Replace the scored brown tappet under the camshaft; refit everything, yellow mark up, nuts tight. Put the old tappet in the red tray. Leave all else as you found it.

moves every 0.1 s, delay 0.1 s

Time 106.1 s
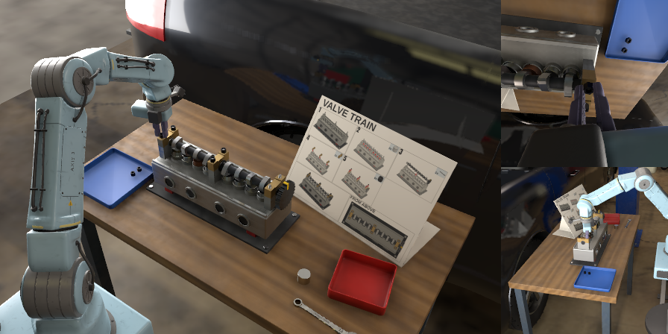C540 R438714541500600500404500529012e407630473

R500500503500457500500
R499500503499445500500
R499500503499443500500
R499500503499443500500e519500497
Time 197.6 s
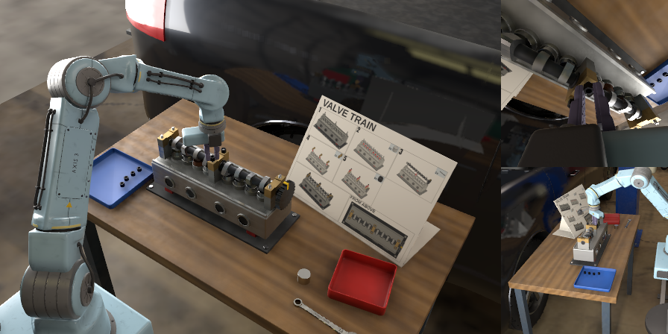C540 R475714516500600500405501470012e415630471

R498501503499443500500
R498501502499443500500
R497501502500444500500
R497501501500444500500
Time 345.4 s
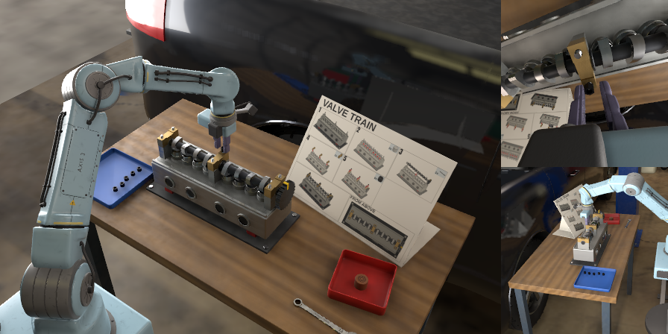C540 R482714524501600500423501564021e417639480

R504500500500478500500
R504499502500460500500
R502499504500449500500
R501500504500445500500
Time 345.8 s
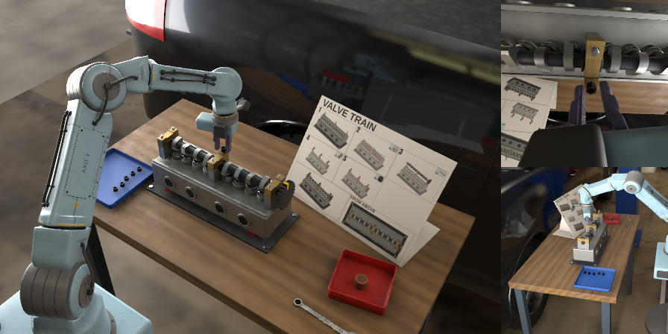C540 R483714525500600500401500514021e422636477

R499500505500445500500
R499500505500445500500
R498500504499445500500
R497500503499446500500
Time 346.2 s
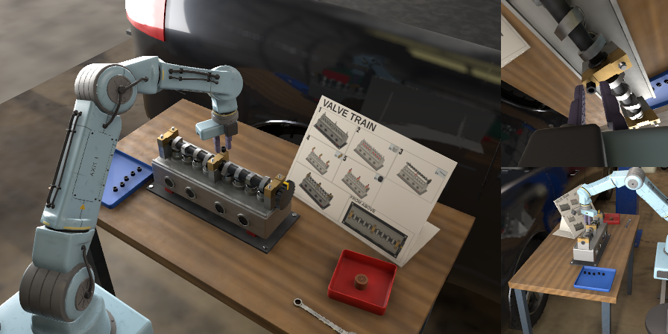C540 R483714526500600500417500444021e427634473

R496500503500445500500
R496499502500444500500
R496499501499446500500
R495500501499446500500
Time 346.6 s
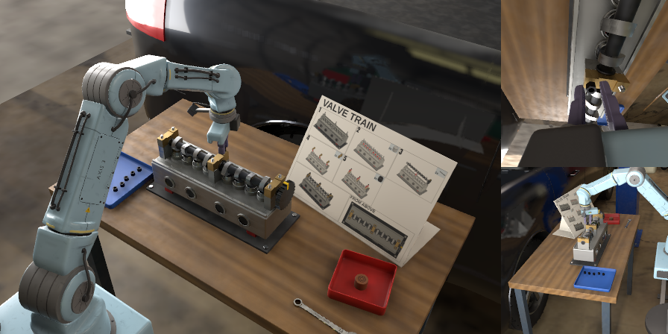C540 R481713527500600500486500401021e432632469

R495501499500444500500
R495500497500445500500
R496500497500445500500
R497500497499445500500
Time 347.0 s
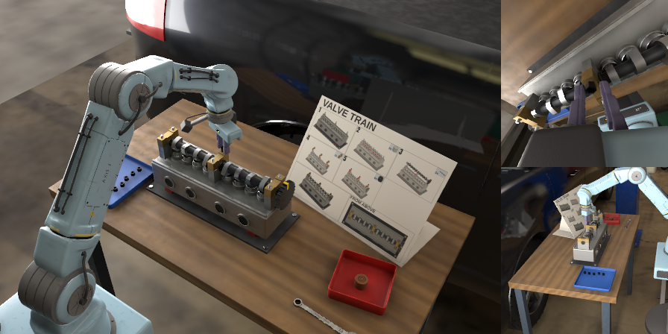C540 R479713527500600500572500430021e438630463

R497500496499445500500
R498500495500445500500
R500500495500445500500
R501500495500444500500
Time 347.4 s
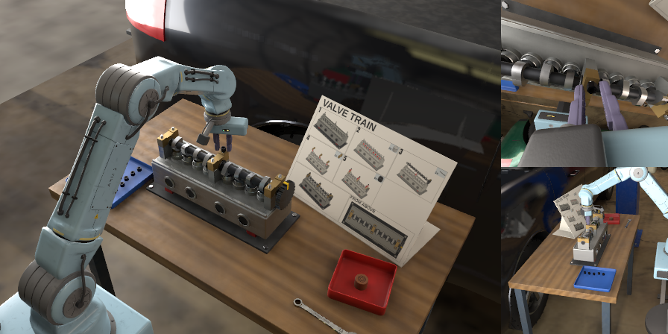C540 R478713525500600500600500495021e441629460

R501500495499445500500
R502500496499447500500
R503500497500447501500
R504500497500447501500
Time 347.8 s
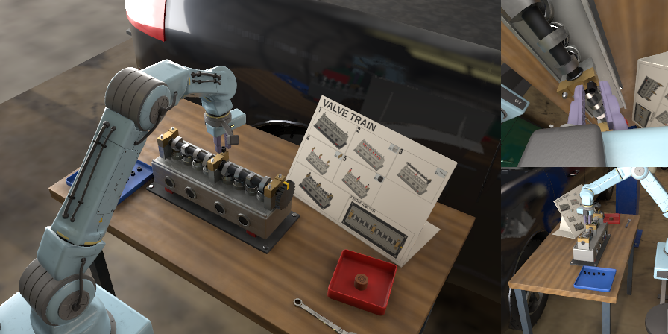C540 R479713523500600500571500570021e447629456

R504500498500453500500
R503500502500468500500
R502500503500483500500
R501500502500494500500
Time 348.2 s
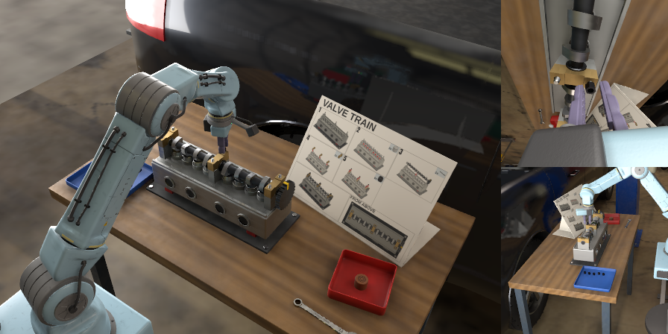C540 R480713523500600500518500598021e452631453

hold
R500500500
hold
R500500500500500500479
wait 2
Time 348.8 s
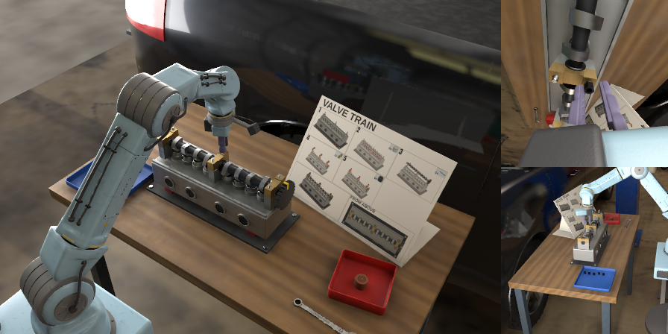C540 R480713523500600500517500599015e452631453

hold
hold
hold
R499500499500508500500
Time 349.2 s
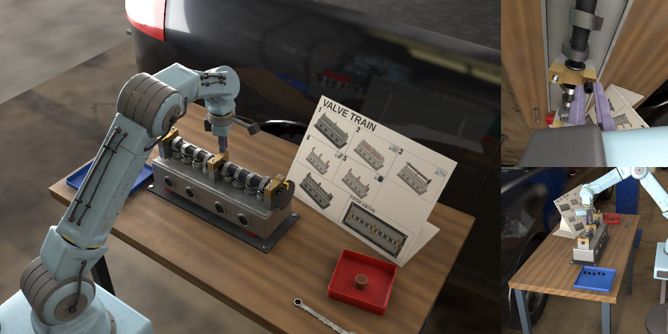C540 R480713524500600500517500599012e452631453

R498500500500528500500
R498500500500546500500
R498500501500553500500
R498500501501555500500
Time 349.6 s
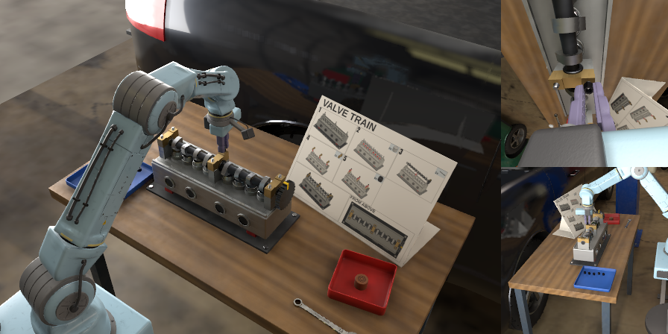C540 R480713524500600500553500585012e450630455

R498500502501555500500
R499500502500555500500
R499500502500555500500
R500500502500555500500
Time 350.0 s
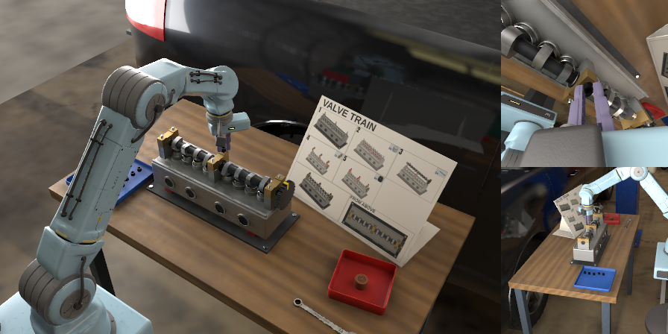C540 R479713525500600500598500519012e444630458

R501500502500554500500
R501500502500555500500
R502500502500556500500
R502500501500557500500
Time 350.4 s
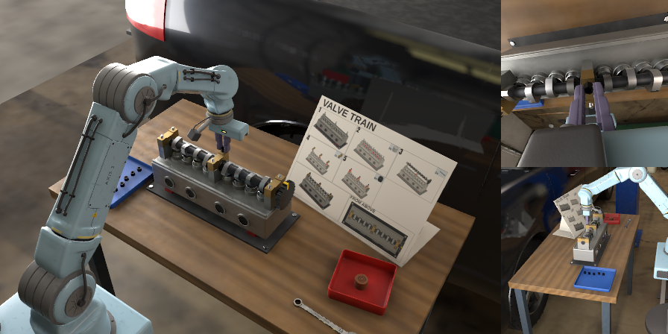C540 R480713526500600500574500432012e438630463

R503500501500558500500
R503501500500558500500
R503501500500558500500
R503501499500558500500
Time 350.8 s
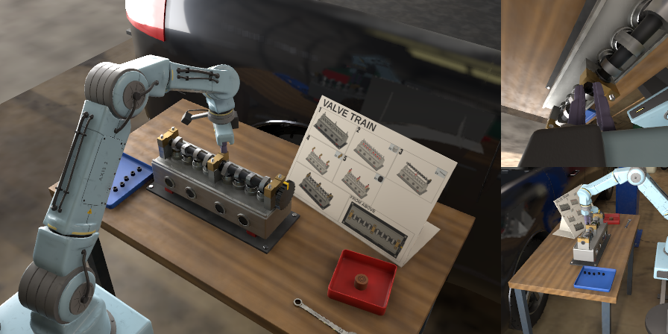C540 R481714527500600500495500400012e432632468

R503501498501557500500
R503501498501558500500
R502501497500558500500
R501501497500557500500
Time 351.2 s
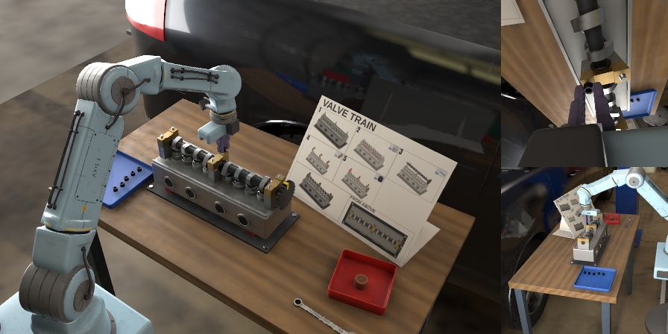C540 R482714526500600500427500431012e428633472

R501501496500557500500
R500501496500557500500
R500501496500557500500
R499501496500556500500
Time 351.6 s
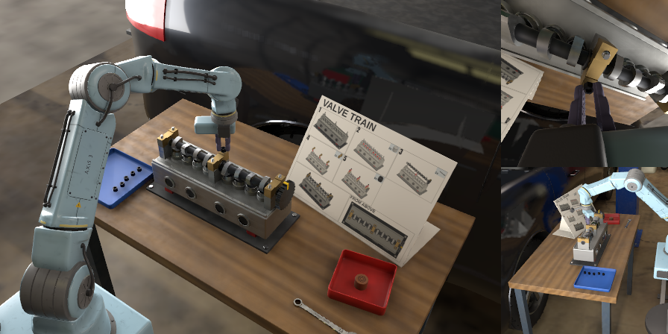C540 R482714525500600500401500512012e422636477

R499501497500540499500
R499501499500517499500
hold
hold
